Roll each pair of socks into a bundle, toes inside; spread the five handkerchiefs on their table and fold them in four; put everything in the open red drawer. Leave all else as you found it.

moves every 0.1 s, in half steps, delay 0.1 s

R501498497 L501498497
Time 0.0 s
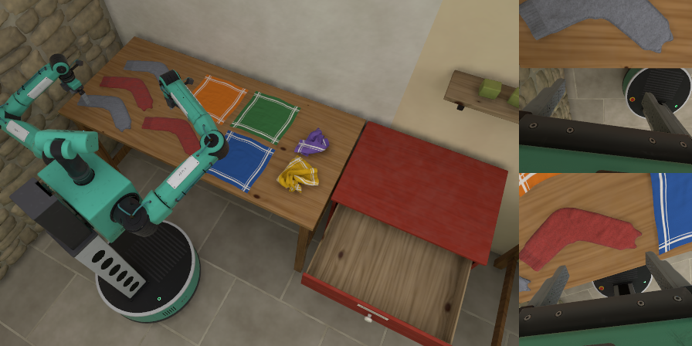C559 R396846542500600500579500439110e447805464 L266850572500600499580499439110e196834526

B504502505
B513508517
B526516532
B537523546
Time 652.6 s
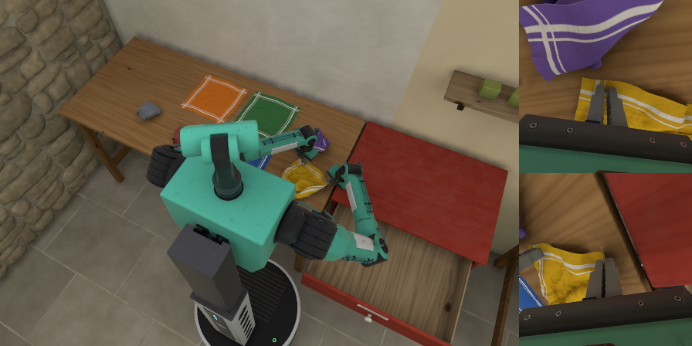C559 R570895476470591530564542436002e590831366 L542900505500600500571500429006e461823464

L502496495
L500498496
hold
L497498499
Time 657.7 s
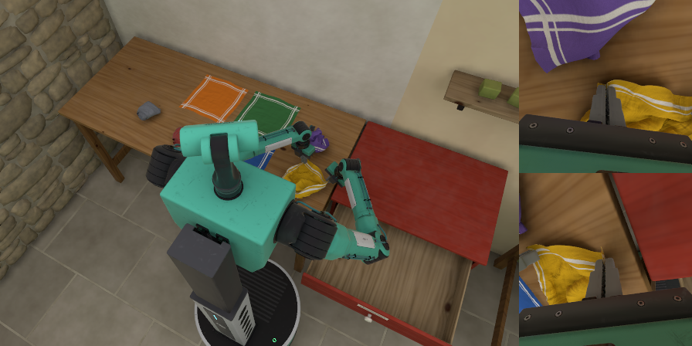C559 R570891476473593525568537437002e591830368 L541896503512599489572484433002e454826465

R495476498495496494500 L485466492486496485500
R495474498495496494500 L483464493487496484500
R492472497500494496500 L481462494495494489500
R490468498504492498500 L480462492499494494500
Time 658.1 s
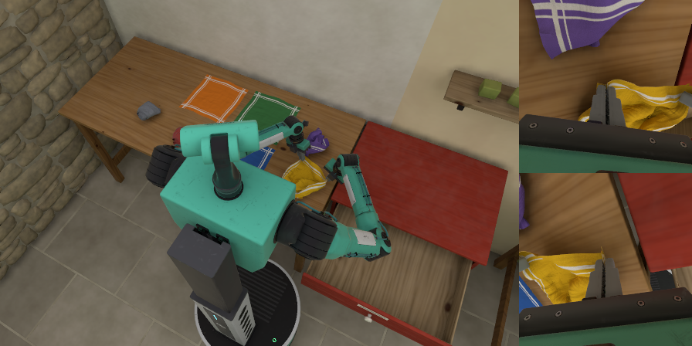C559 R569886475477595521572531437002e592828371 L538888502523595481572470437002e446829465

R489468497505494497500 L480460492503494496500
R489464497505494497500e513490498 L479460490504494495500
R488464495505494497500e514488497 L479458490504494495500
R487460496505494497500 L478456489504496495500
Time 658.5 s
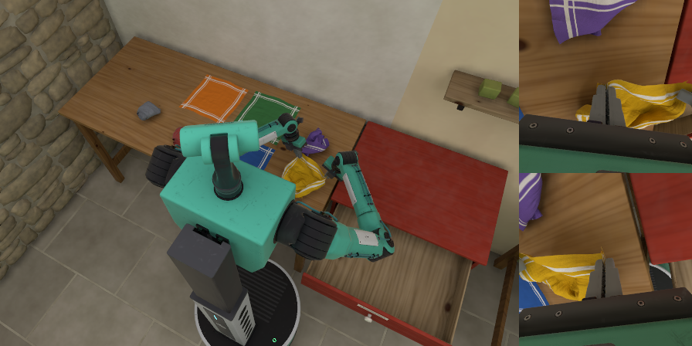C559 R567880475478595523575532442002e595827370 L535881500527595484573469440002e438832464

R483458493505494497500 L476456488504496495500
R484456490505494497500 L475454486504494495500
R483454489505494497500 L474454484505494497500
R480452488505494497500 L476452483505494497500
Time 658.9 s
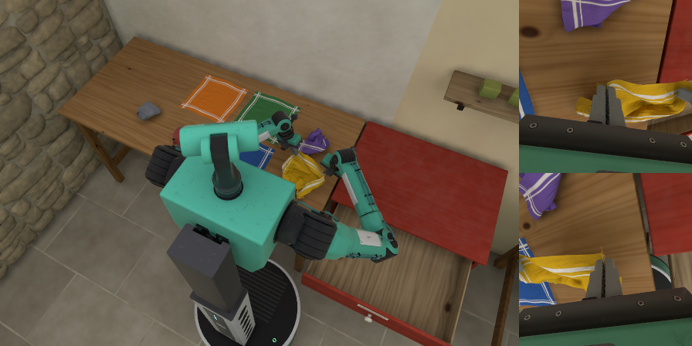C559 R564871474479594526578532446002e597825368 L530871498531594489575469442002e431834463

R480450488505494497500 L475450481504494495500
R479448486505494497500 L474448480504494495500
R478444484505494497500 L471446479503496496500
R477442485505494497500 L470446477503496496500
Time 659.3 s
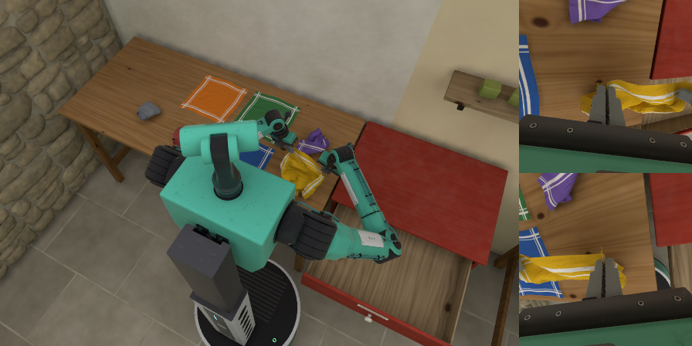C559 R559859470480593530581533452002e599823367 L525859493534594495577469444002e424835462

R474440484505494497500 L469444475504494495500
R473440482505492497500 L469442475504494495500
R472436481505492497500 L469440475504494495500
R472434481505494497500 L470440473504494495500
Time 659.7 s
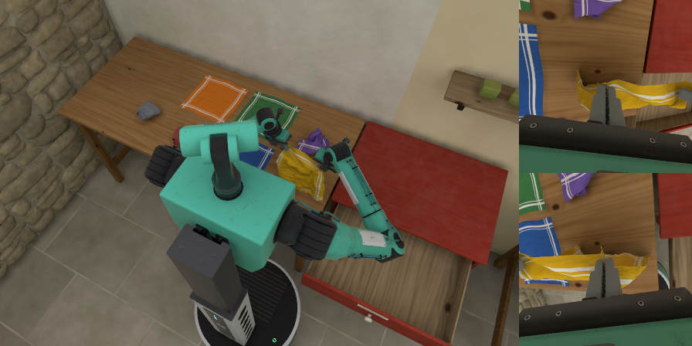C559 R554846467480592533584533458002e601821367 L518846488538593499578468446002e419836462

R472432481505494497500 L468438472505494497500
R471430479505494497500 L467436470505496497500e486492512
R468428478505494497500 L467436467504496495500e475478531
R469432480505494497500 L468440469503496496500e468466543
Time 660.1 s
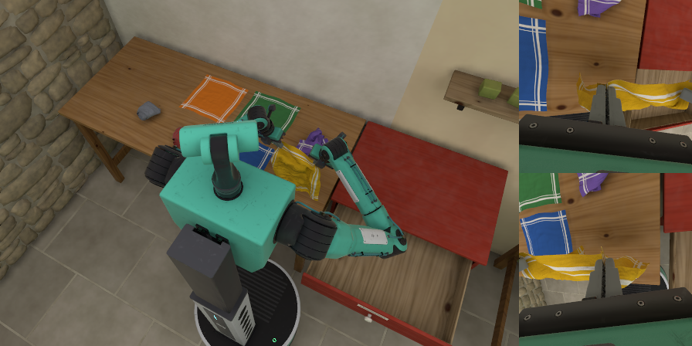C559 R549833463481592535586533462002e603818370 L513834483540592504579468448002e415835462

R480458488 L479462481501496497500e480474531
L492486493
hold
hold
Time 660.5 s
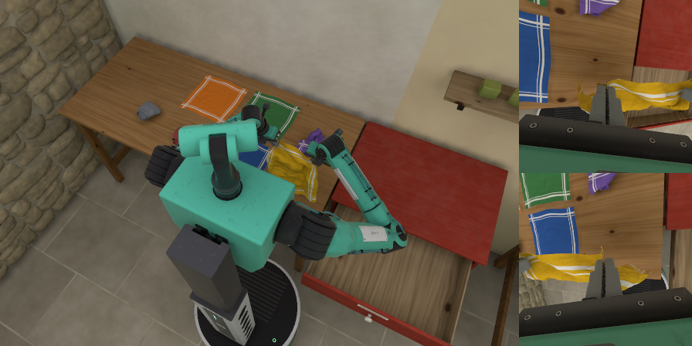C559 R545824461481591537588533465002e604817373 L508826479542591506580467450002e411830468

hold
hold
hold
L501498497
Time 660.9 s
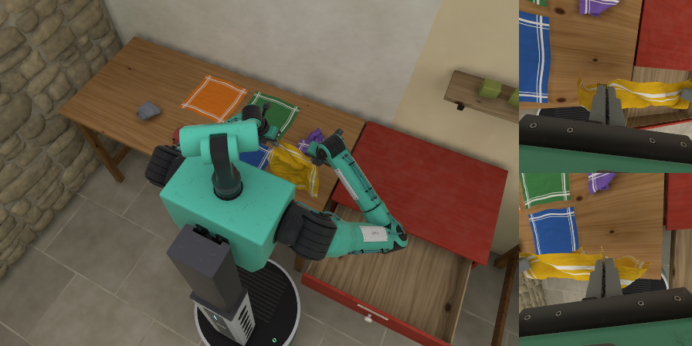C559 R545824461481591537588533465002e604817373 L508826479542591506580467450002e411830468

hold
hold
hold
hold
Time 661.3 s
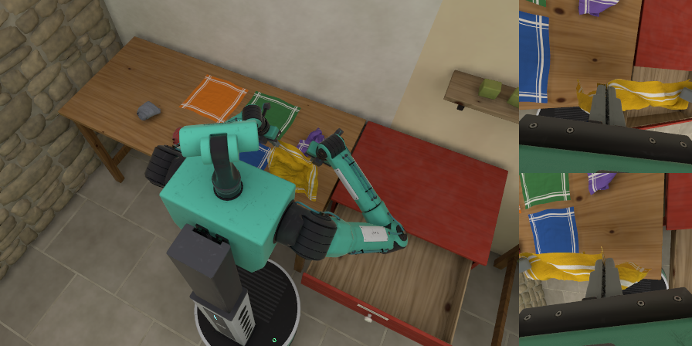C559 R545824461481591537588533465002e604817373 L509826479542591506580467450002e411830468

hold
hold
hold
hold
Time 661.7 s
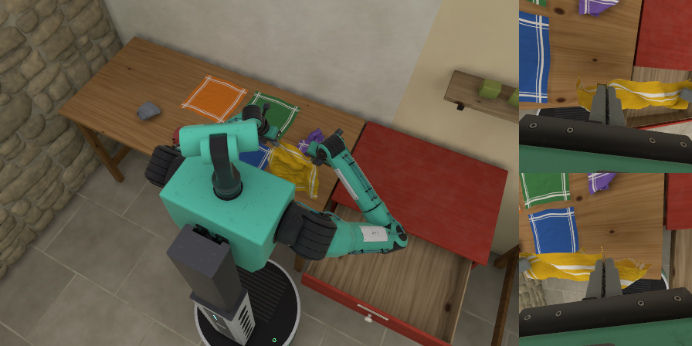C559 R545824461481591537588533465002e604817373 L509826479542591506580467450002e411830468

hold
hold
hold
hold
